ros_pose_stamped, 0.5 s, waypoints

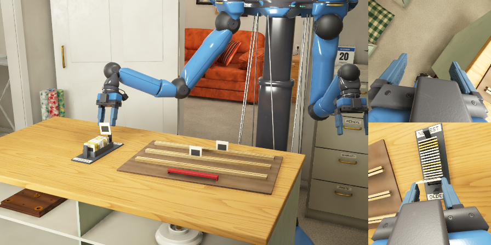R 519 -610 109, 45 7 -89, -10 -99 -13, 49. L 411 344 147, 45 17 -88, 36 -93 0, 94. Base. Camera 1998 205 629, -91 -30 -30, -31 95 1
right_pose: {position: {x: 0.5190, y: -0.6102, z: 0.1089}, orientation: {x: -0.970, y: 0.065, z: -0.229, w: 0.052}}
right_gripper: {position: 0.0492}
left_pose: {position: {x: 0.4108, y: 0.3438, z: 0.1467}, orientation: {x: -0.953, y: -0.176, z: -0.242, w: 0.044}}
left_gripper: {position: 0.0940}
base: {forward: 0.0000, left: 0.0000, turn_left: 0.000}

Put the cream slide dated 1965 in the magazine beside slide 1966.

right_pose: {position: {x: 0.5177, y: -0.6127, z: 0.0909}, orientation: {x: -0.971, y: 0.057, z: -0.226, w: 0.046}}
right_gripper: {position: 0.0452}
left_pose: {position: {x: 0.4104, y: 0.3432, z: 0.1462}, orientation: {x: -0.954, y: -0.176, z: -0.240, w: 0.045}}
base: {forward: 0.0003, left: 0.0001, turn_left: 0.001}
